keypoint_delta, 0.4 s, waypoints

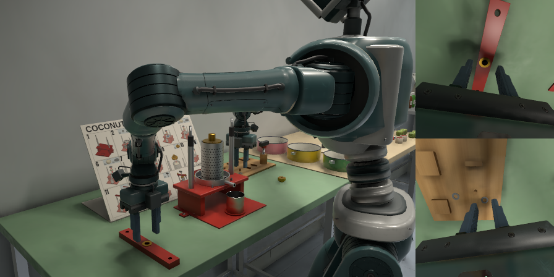R 129 439 1378, 0 100 -1, 87 -1 -50, 27. L -152 436 823, 0 100 0, 71 0 70, 46. Base. Camera 485, 0 24 97, 100 0 0

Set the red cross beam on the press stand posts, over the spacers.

R500507499500500501500501501 L500501500 B500500500
